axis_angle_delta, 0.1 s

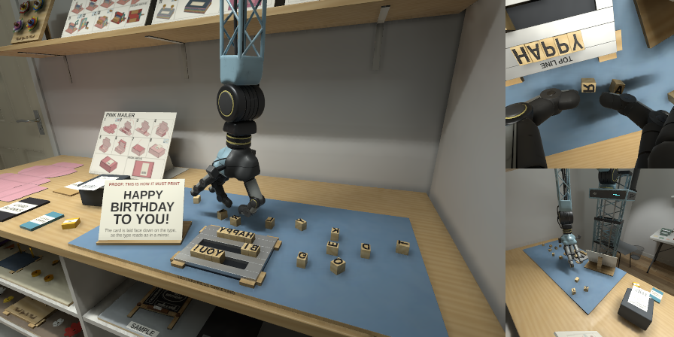R 605 29 58, 6 12 -99, 41 90 13, 26, tips 0 -26 157, 30 125 156, 0 24 160, -30 116 164. Camera 16 -167 374, 92 22 -31, 23 -97 -3

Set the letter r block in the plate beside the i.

position: 0.1 0.2 0.0; rotation: 0.65 -0.32 0.69 0.5; gripper: 2.6; thumb: 0.0 0.0 0.0; index: 0.0 0.0 0.0; middle: 0.0 0.0 0.0; ring: 0.0 0.6 -0.5
